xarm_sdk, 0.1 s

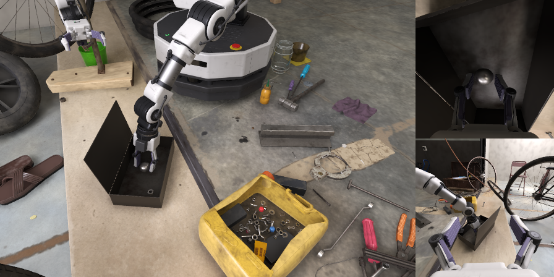R 552 -227 354, 63 78 -7, 78 -62 7, 96. L 677 -1 19, 21 -10 -97, -5 99 -11, 46. Camera 1151 399 713, -68 -25 -69, -36 93 2
right.set_servo_cartesian([551.6, -226.5, 353.7, 134.0, -84.2, 97.2])
right.set_gripper_position(850)
left.set_servo_cartesian([676.8, -0.9, 19.2, -173.5, 11.9, -175.6])
left.set_gripper_position(409)

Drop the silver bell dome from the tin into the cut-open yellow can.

right.set_servo_cartesian([551.6, -226.6, 353.7, 133.7, -84.1, 97.6])
left.set_servo_cartesian([674.2, -1.6, 18.0, -173.0, 11.9, -175.6])
left.set_gripper_position(220)
